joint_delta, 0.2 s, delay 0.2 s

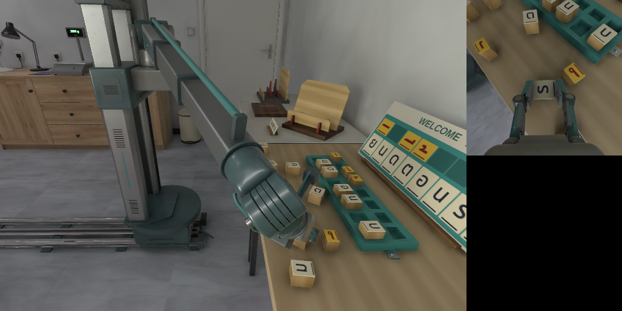R joints 67 79 284 286 38 -100 62, 538 -812 36, 43 53 -73, 77 -64 0, 39. Torso joints 695. Base. Camera 372 -1203 421, 3 89 -46, 100 -3 1

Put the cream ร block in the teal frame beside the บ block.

R500514497497503490507461 B500500500
